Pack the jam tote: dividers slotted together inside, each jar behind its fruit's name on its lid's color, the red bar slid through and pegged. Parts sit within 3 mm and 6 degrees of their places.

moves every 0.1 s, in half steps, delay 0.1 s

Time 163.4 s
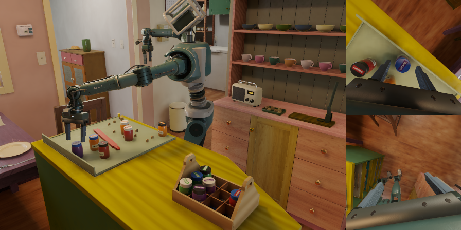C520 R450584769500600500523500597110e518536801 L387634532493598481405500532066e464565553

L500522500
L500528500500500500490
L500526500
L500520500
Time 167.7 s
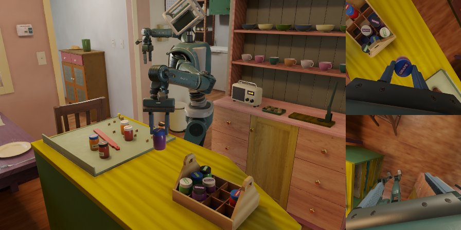C520 R450584769500600500523500597110e518536801 L490603478497598480400499507043e536571546

L603488468500494498500
L605488470500494498500
L605492470498492500500
L605500472498492500500
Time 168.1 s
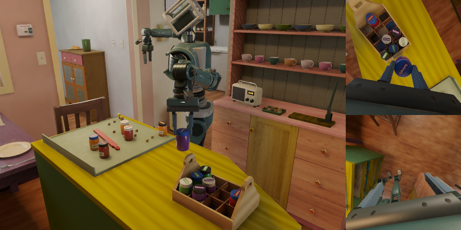C520 R450584769500600500523500597110e518536801 L509601472499598480400499504043e540569548

L601518472500494500500
L593540474500494500500
L573566479500494500500
L552584486498494498500
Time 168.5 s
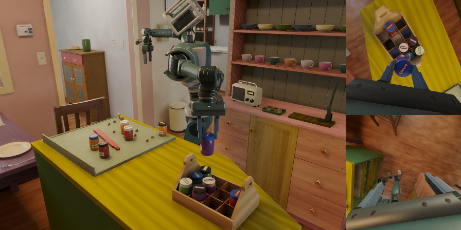C520 R451584769500600500523500597110e518536801 L530605466499598479400499498043e543568549

L528586493
L514576495
L504550498
L500530500
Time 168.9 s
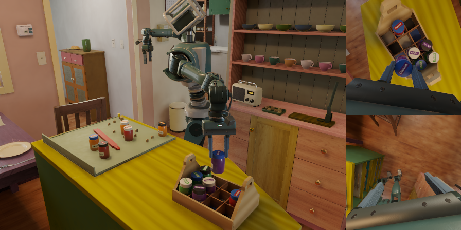C520 R451584769500600500523500597110e518536801 L537621464500598479400499496043e543576550

L500514502
hold
L500500500
hold
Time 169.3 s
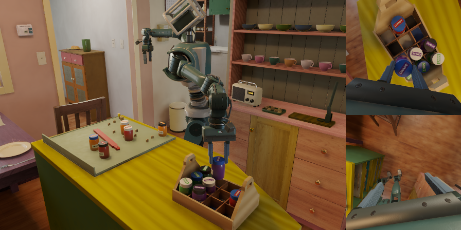C520 R451584769500600500523500597110e518536801 L538626464500598478400499496043e543578551

hold
L500506500502500500500
L502516502
L500528502
L500534500
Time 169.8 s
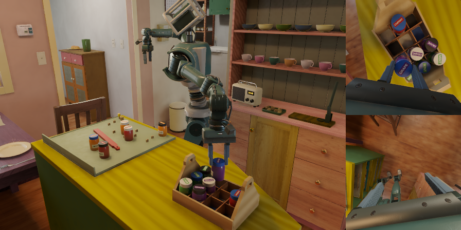C520 R450584769500600500523500597110e518536801 L538629464500598479400499496043e542579550

L500538500
L500540500
L500538500
L500532500
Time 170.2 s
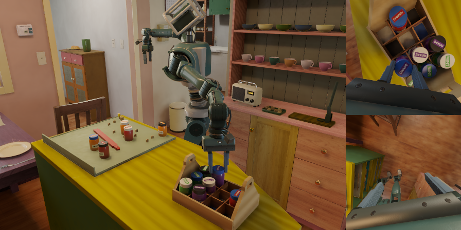C520 R450584769500600500523500597110e518536801 L538636464500598479400499496043e541582551

L500524500
L500514500500500500510
L500506500500500500509
L500502500
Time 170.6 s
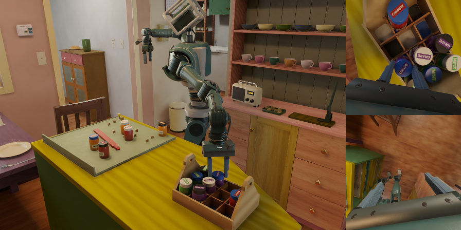C520 R450584769500600500523500597110e518536801 L538641464500598479400499496052e539584551

hold
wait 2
L500490500
L500476500500500500514
L500454502
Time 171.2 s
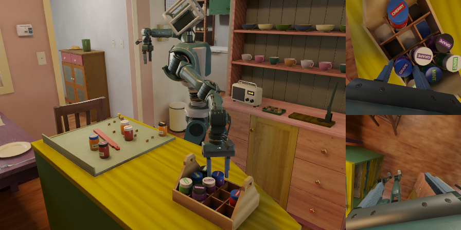C520 R450584769500600500523500597110e518536801 L538639464500598479400499496052e540583551

L496434502500498500500
L484414507502496500500
L468406513504496502500
L445422524504494502500
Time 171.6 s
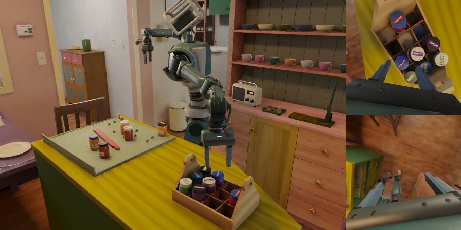C520 R451584769500600500523500597110e518536801 L536625465501598480400499494066e543577550

L423446535504492500500
L408478542504490500500
L400500544506490500500
L400512544506490502500e486518497
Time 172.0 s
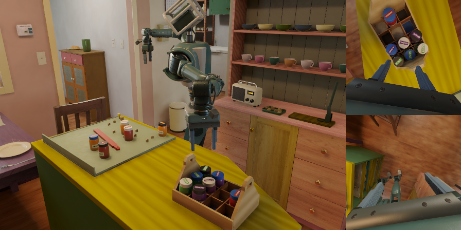C520 R451584769500600500523500597110e518536801 L519615473501599483401499488066e543578551

L400514546506490502500e482514493
L400514548506490502500
L398514550506490502500
L400514550506490502500
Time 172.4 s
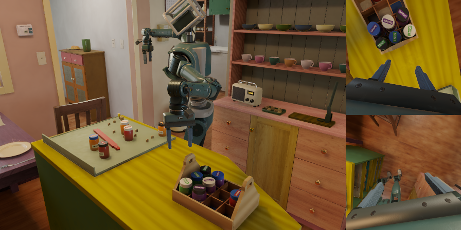C520 R451584769500600500523500597110e518536801 L501618481502599487402499482066e540581550

L400514552504490502500e471496487
L402514552504490502500e469490485
L402514554506490502500
L402514556506490502500
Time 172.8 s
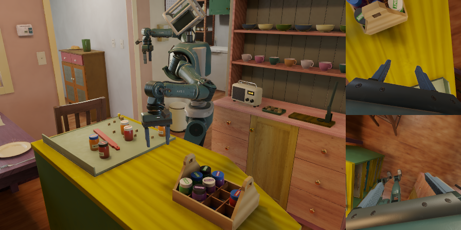C520 R450584769500600500523500597110e518536801 L480621492502599490403499475066e534581547

L402514558506490502500
L406514558504490502500
L404512560504490504500e446500488
L404512560506490504500e444498490
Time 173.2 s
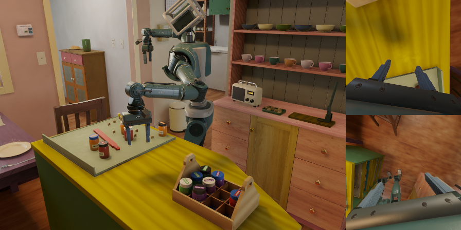C520 R451584769500600500523500597110e518536801 L458624506502600494406500467066e521581543

L406512560506490502500e440492490
L408512562504490502500
L406512566504492504500
L408512564504492504500
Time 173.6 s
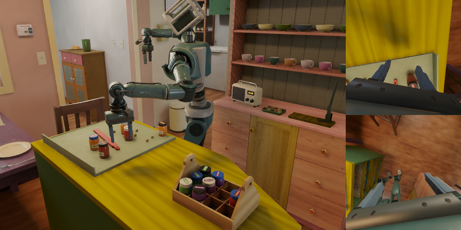C520 R451584769500600500523500597110e518536801 L441626517501600498408500461066e511579542

L410514561504492502500
L422520553504494502500
L440524542
L465524523
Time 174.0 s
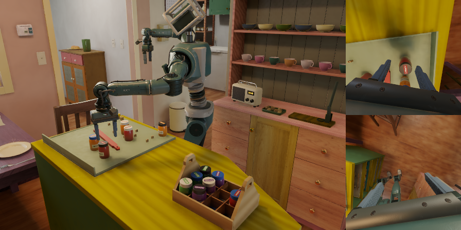C520 R450584769500600500523500597110e518536801 L423630529500600500410500456066e497572541

L484520511
L496514502
hold
hold
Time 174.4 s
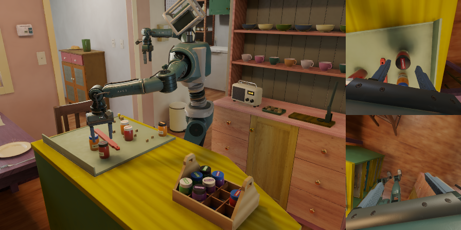C520 R451584769500600500523500597110e518536801 L418634533500600501411500455066e492569542

hold
L502506500
L502514500
L502524500
L500530500500500500490
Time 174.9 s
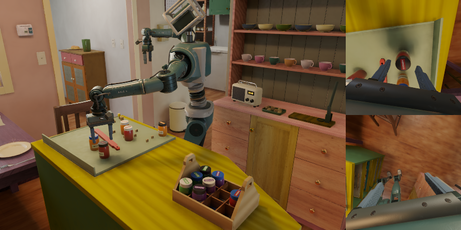C520 R451584769500600500523500597110e518536801 L418635533500600501410500455066e492569542

L500528500
L500520500
hold
L500502500
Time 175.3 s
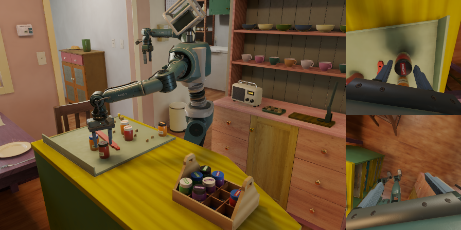C520 R450584769500600500523500597110e518536801 L418641533500600501411500455056e491568542

L500500500
L500500500500500500477
hold
hold
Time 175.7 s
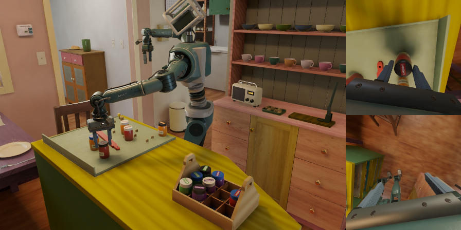C520 R450584769500600500523500597110e518536801 L418641533500600501411500455043e491568542

hold
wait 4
L500490500
L500478500
L500458500
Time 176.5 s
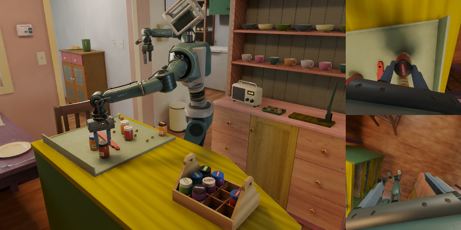C520 R450584769500600500523500597110e518536801 L418640533500600501411500455042e491568542

L500438500
L500416500
L500400500
L500396500
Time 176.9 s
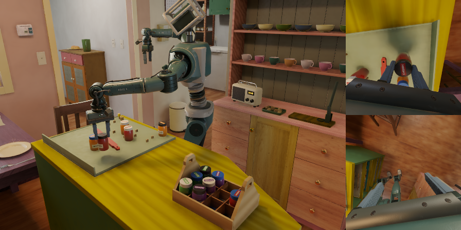C520 R450584769500600500523500597110e518536801 L418625533499600501410500455042e493569541

L500398500
L498408500
L500426500
L500450500
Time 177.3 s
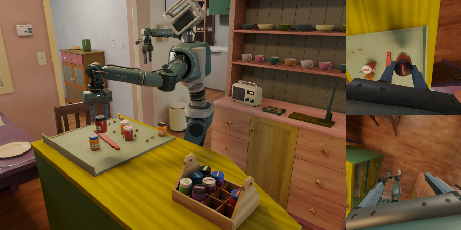C520 R451584769500600500523500597110e518536801 L418605532499600501410500456042e491567542

L500468500
L500486500
hold
hold
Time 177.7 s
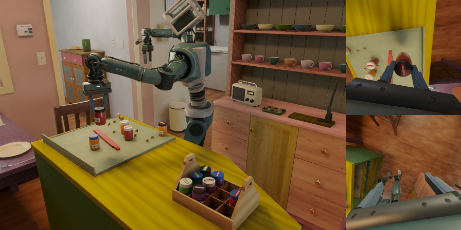C520 R450584769500600500523500597110e518536801 L418599532499600501410500456042e490566542

hold
hold
hold
L500502502
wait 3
B497502502
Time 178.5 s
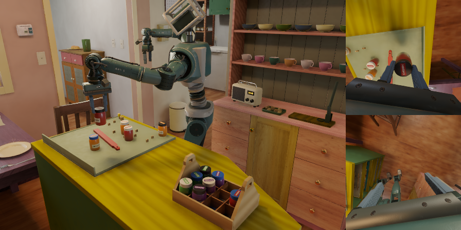C520 R450584769500600500523500597110e518536801 L418600533500600501410500456042e490566542

B488508506
B476516513
L504500494500500502500 B465524519
B458529524
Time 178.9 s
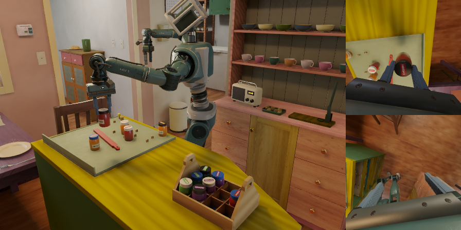C520 R454585759500600500520500598110e521536793 L429599522500600500412500453042e501566533

B455530526
B456529525
B461526522
B470520516
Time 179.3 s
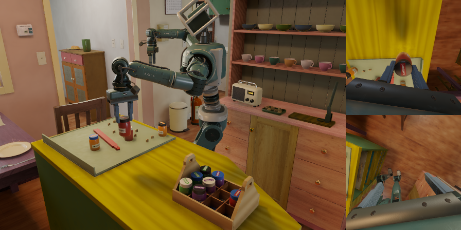C520 R463584740500600500513500599110e526536780 L453600501499600500415499447042e521566519

B482512510
B492505504
B494506504
B487512509
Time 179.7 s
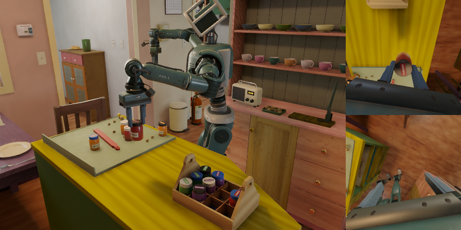C520 R466585732500600500510500599110e530536771 L464599493499600500417499445042e534566511

B477521515
B468528520
B463532522
B462533523
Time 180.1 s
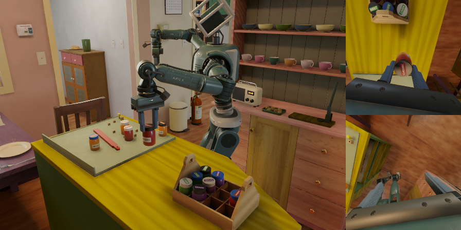C520 R472584718500600500506500600110e532536762 L479600479499600500419499441042e546566502

B464531522
B469527519
B475522516
B483515510
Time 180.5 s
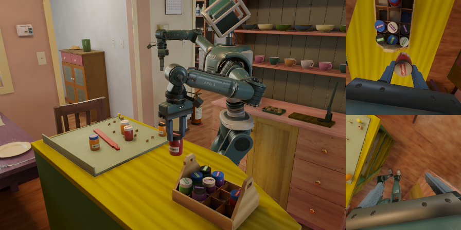C520 R481584698500600500500500600110e539536746 L503600461499600500423499436042e569566488

B492507505
hold
hold
hold
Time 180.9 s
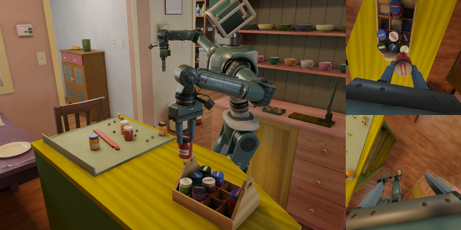C520 R483584694500600500499500600110e541536741 L508600457499600500424499435042e576566483

hold
hold
hold
hold
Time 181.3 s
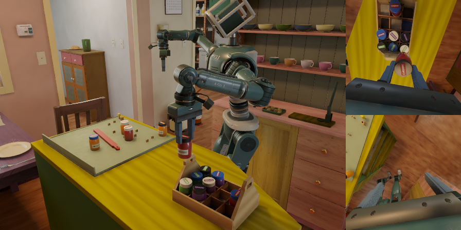C520 R483584695500600500499500600110e541536742 L508600457499600500424499435042e576566484

L508502494
L515508485500496500500
L529514473500488500500
L539518463500480500500
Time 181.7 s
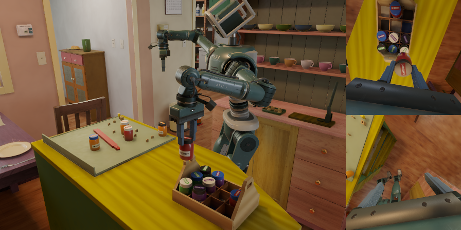C520 R483584695500600500499500600110e541536742 L511601454499600500426499433042e578567484

L546520454500472500500
L552524450500464500500
L556528448500462500500
L556530448500462500500
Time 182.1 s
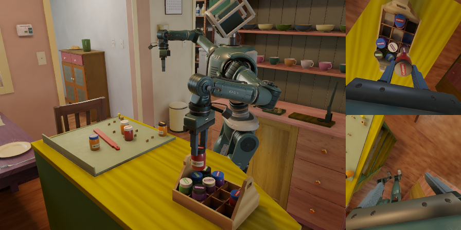C520 R483584695500600500499500600110e541536742 L521606444499600500444499417042e583570484

L556532448500462498500
L552536450500462498500
L550542452500462500500
L544546456500464500500e508514504
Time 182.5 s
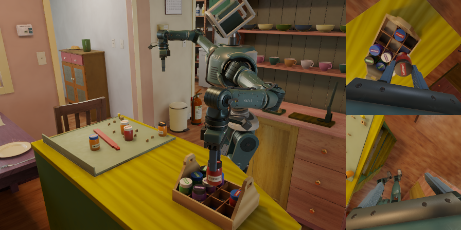C520 R483584695500600500499500600110e541536742 L532614433499600501469500405042e586571485

L537550465498468500500
L525552473498474500500
L515542485
L506528496500496500500
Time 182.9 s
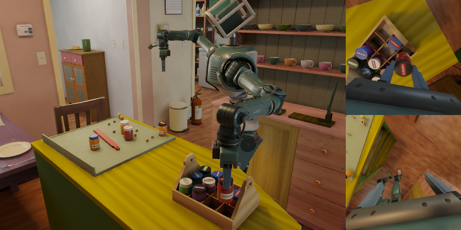C520 R483584695500600500499500600110e541536742 L538624428499600500486500401042e587573485

L500512500
L498504500
L498500500
hold
hold
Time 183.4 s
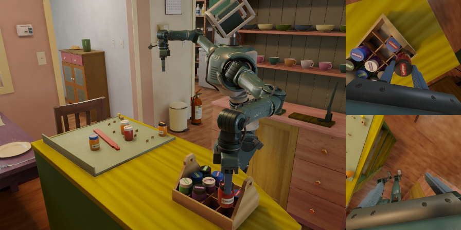C520 R483584695500600500499500600110e541536741 L538626428499600500486500401042e587573485

hold
hold
L498498500
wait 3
L506504498
L512510494500498500500
L512524492
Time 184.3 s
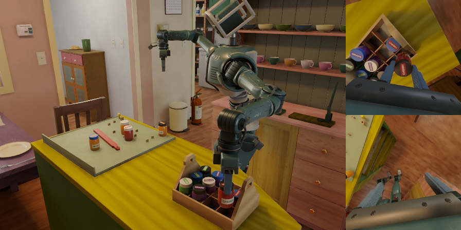C520 R483584695500600500499500600110e541536741 L539626427499600500486500401042e587573485

L508536494
L504542498500500502500
L500540500
L500538500
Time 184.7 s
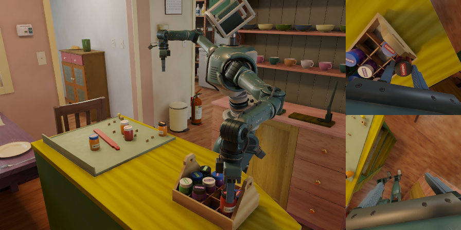C520 R483584695500600500499500600110e541536741 L540634426499600500487500401042e587574485

L500536498
L500528498
L498516500500500500510
L500506500
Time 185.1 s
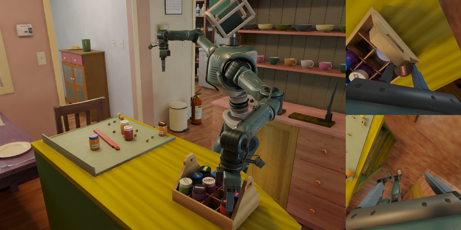C520 R483584695500600500499500600110e541536741 L540641426498600500487500401043e586574485

L500502500
hold
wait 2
L500490500
L500476500500500500513
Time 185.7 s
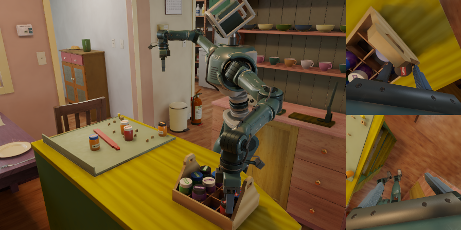C520 R483584695500600500499500600110e541536741 L540641426498600500487500401052e586574485

L500456502
L498436506
L485418517502502500500e502500500
L469412529502506500500
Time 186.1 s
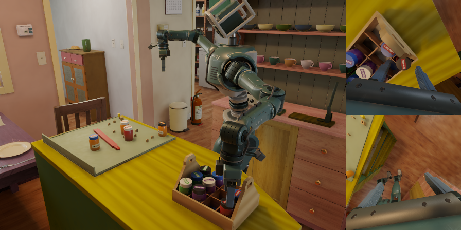C520 R483584695500600500499500600110e541536741 L540632427498600500487500401065e587573485

L448424546500508502500
L434446561500512502500
L425466571500514502500
L419482575500516502500
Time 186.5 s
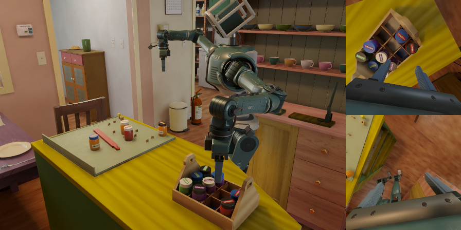C520 R483584695500600500499500600110e541536741 L530617435497600501482500402065e587573485

L417494577502516502500
L419502575502516504500
L419504577502516504500
L421504579502516504500
